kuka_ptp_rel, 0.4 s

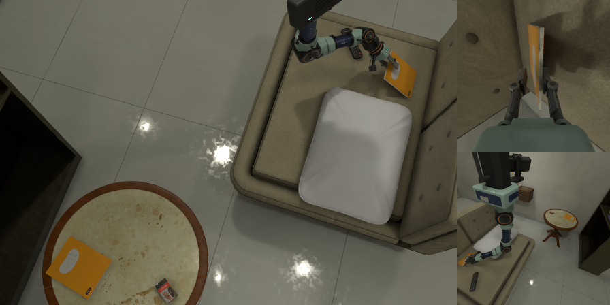R joints -130 -1 80 -44 -48 -26, -201 420 455, 3 75 -66, -3 -66 -75, 26. Torso joints 17. Base. Camera 1004 12 2245, -32 -9 -94, -29 96 0

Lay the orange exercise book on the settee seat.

PTP_REL {A1 -3.39, A2 0.38, A3 -10.28, A4 -8.38, A5 4.34, A6 13.73}
GRIP(33.6)
